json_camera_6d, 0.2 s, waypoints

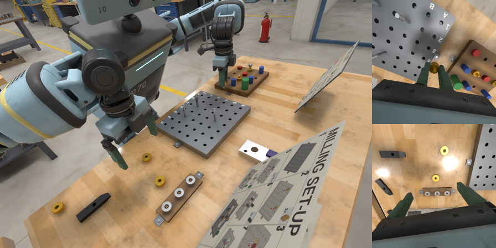R -120 58 475, 15 74 65, 50 -63 60, 110. L 157 -177 776, 14 74 66, 44 -64 62, 23. Base. Camera 508, -15 -74 -65
{"right": {"position": [-0.120, 0.058, 0.475], "rotation": [-0.856, -0.234, 0.462, 0.495, -0.628, 0.600], "gripper": 0.110}, "left": {"position": [0.157, -0.177, 0.776], "rotation": [-0.886, -0.207, 0.415, 0.443, -0.644, 0.624], "gripper": 0.023}, "base": [0.000, 0.000, 0.000]}

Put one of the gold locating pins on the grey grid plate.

{"right": {"position": [-0.120, 0.058, 0.476], "rotation": [-0.856, -0.234, 0.461, 0.495, -0.629, 0.599], "gripper": 0.110}, "left": {"position": [0.140, -0.138, 0.752], "rotation": [-0.885, -0.203, 0.419, 0.443, -0.647, 0.621], "gripper": 0.012}, "base": [0.000, 0.000, 0.000]}
